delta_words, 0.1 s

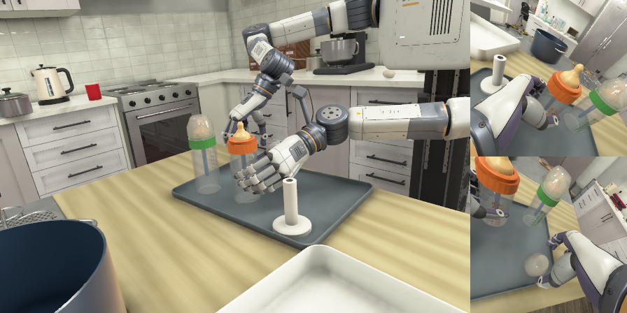R 8 258 818, 0 100 0, -97 0 -26, 74, tips 15 2 124, 24 91 126, 7 91 125, -10 41 66, -21 39 59. L -4 262 639, -86 44 26, 29 1 96, 55, tips 15 -13 124, 21 -81 125, 4 -83 126, -13 -81 122, -27 -79 109. Camera 337, -4 33 94, 99 10 0

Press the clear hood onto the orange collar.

R down 5 ccw 1 close 1t500500500m500500500r500500500l500500499 L right 0 tipaway 0 close 15t501467493i499519497m500511498r500505500l500499500
